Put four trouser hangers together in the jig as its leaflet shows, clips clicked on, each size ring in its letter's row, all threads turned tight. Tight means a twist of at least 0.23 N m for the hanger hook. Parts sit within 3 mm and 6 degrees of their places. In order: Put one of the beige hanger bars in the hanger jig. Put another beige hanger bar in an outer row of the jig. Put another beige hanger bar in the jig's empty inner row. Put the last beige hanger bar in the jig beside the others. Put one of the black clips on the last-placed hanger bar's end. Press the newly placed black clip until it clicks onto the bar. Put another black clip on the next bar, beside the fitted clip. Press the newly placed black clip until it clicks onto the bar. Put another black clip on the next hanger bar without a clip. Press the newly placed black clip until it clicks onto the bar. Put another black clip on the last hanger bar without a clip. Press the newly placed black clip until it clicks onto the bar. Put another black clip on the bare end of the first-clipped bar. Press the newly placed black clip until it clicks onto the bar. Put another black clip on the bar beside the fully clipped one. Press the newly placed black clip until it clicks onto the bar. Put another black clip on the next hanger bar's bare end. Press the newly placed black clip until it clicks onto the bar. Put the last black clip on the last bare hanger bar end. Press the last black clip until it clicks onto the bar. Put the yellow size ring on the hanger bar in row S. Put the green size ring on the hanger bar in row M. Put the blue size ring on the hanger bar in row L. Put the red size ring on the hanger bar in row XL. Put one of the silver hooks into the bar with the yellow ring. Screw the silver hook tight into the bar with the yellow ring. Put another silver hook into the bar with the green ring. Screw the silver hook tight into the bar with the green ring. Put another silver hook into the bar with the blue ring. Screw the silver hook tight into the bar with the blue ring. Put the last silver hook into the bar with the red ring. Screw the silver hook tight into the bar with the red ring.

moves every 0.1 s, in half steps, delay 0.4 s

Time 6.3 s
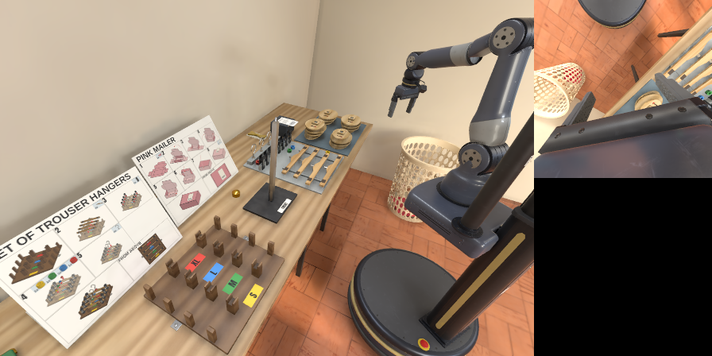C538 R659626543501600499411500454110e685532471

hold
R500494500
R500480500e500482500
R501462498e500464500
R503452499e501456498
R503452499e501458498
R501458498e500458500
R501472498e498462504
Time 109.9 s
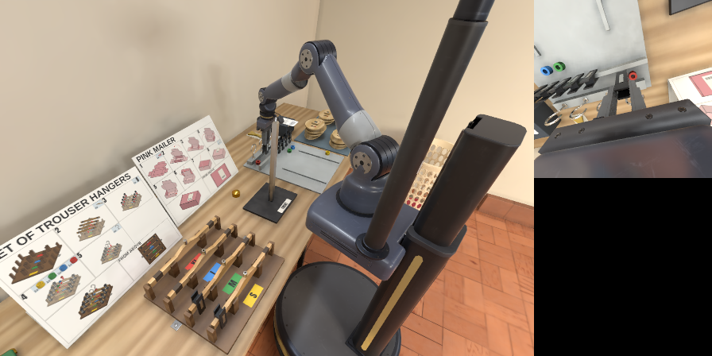C538 R502662529500600500452500412023e541550474

R433468390
R437470391
R440472388497500501500
R445476388
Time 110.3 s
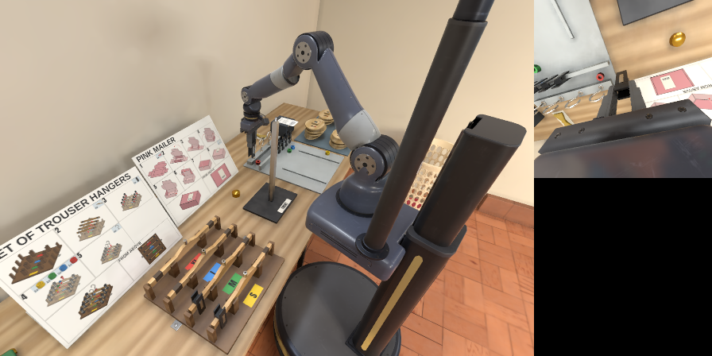C538 R489655510500600501452501412023e537545464

R445478382
R449480383
R452482380
R455486379
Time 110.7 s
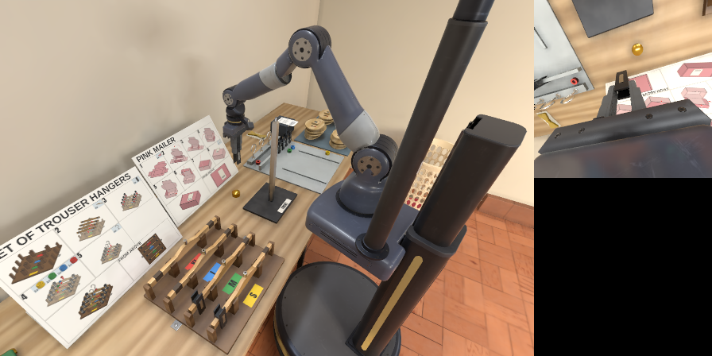C538 R473648483500600500452500412023e532540447

R460488379
R463492376
R466494375
R468496374
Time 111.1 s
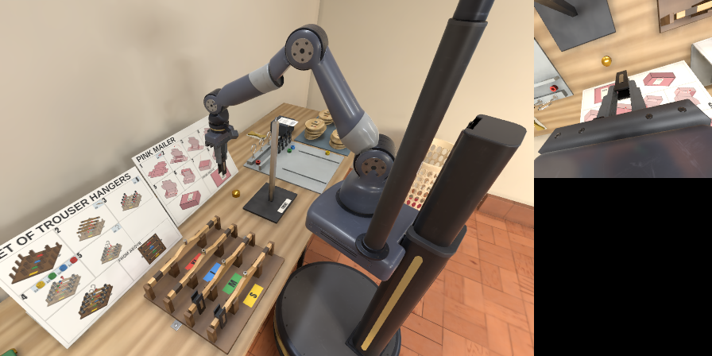C538 R462645457500600501452501412023e528538435

R474498376
R477502373
R479504374498500499500
R483506374
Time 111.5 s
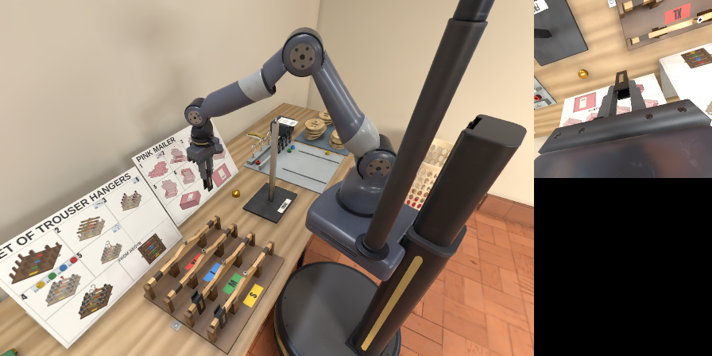C538 R454643430500600501452501412023e525540422

R487510371
R491512372
R493514371
R496516375
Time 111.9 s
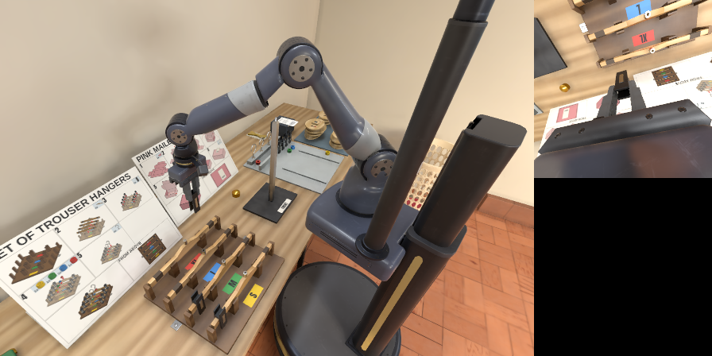C538 R448644403501600501452501412023e521544409

R499520378
R502532397497500501500
R504542417
R503540456
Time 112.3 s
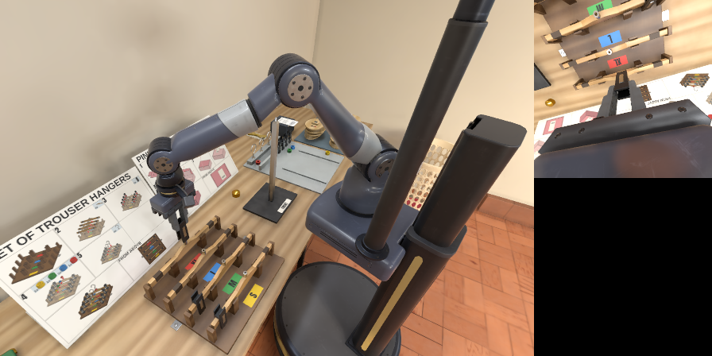C538 R446647375501600501452501412023e518551395

R501534481
R501518498
hold
hold
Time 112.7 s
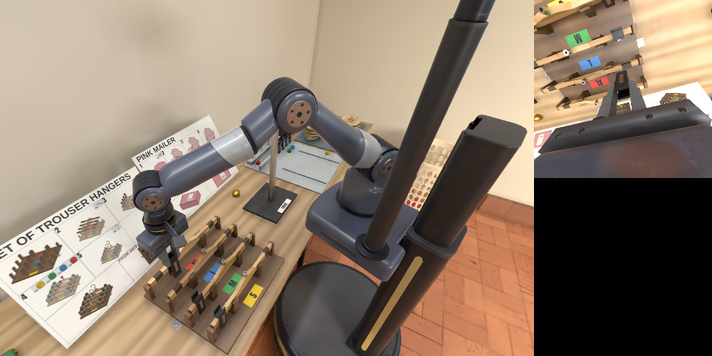C538 R447655354501600500452500412023e516560386

hold
hold
hold
hold
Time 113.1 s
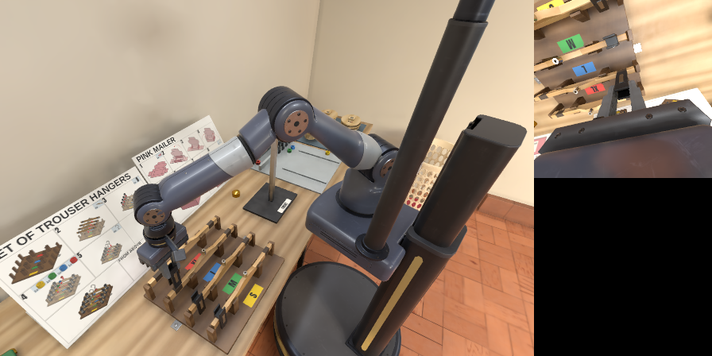C538 R447658353500600500452500412023e515561385

R501498503
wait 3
R504502502501500503500
R506504502500500504500
R504504500
R504504502
R502508501502500501500
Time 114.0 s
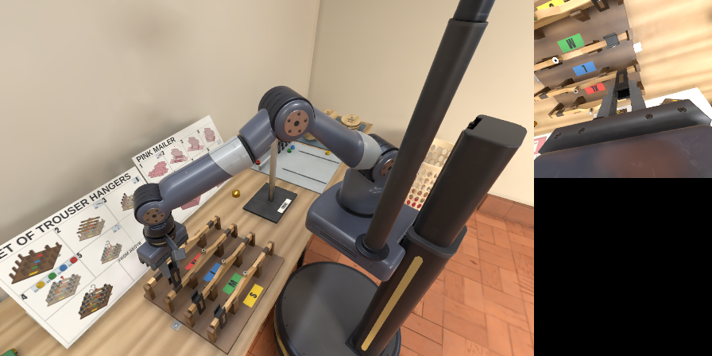C538 R447659354500600500452500412023e515560385

R502512501
R502516501
R502518501
R502524501
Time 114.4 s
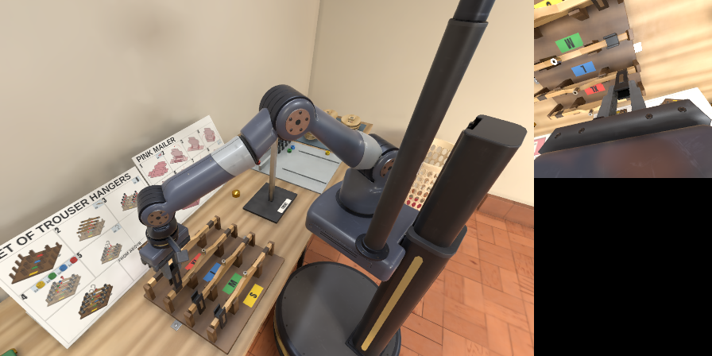C538 R447660354498600500452500412023e515560385

R502530501
R502536501
R502536501
R502532501
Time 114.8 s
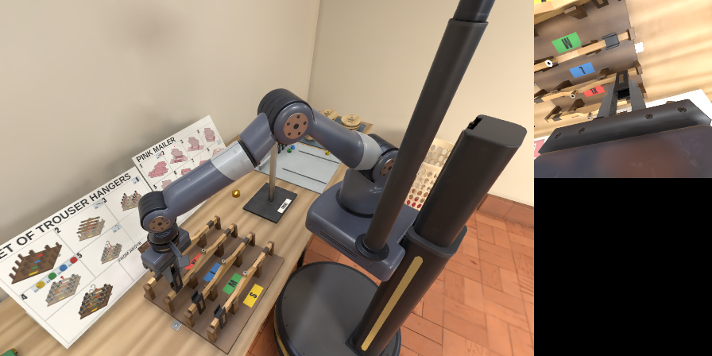C538 R447664354498600501452500412023e514563384

R502526501
R502512501
hold
hold
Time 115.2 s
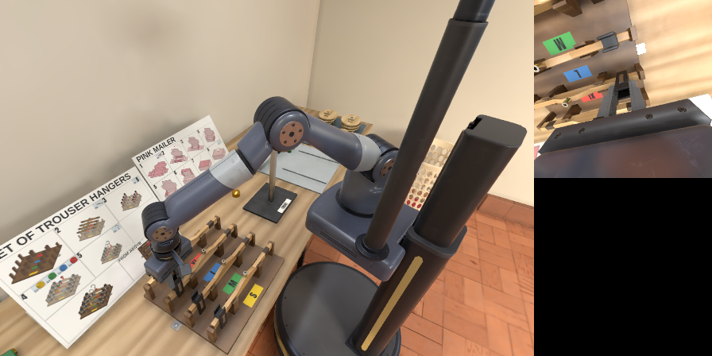C538 R447673354498600501452500412023e512567383

hold
R502498501500500500511
hold
hold
hold
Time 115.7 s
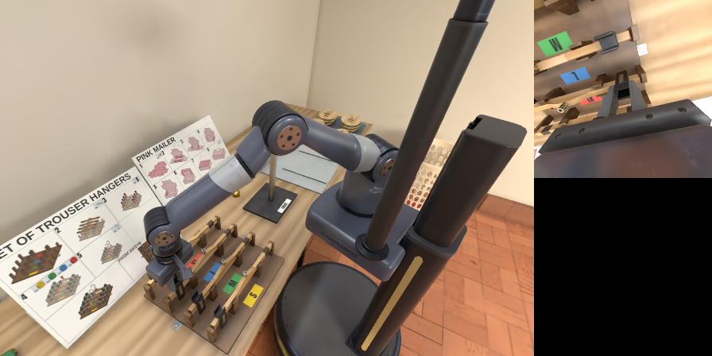C538 R447674354498600501452500412023e512568383

R501494503500500500517
R501482503
R503474503501500498525
R507470509502500494500
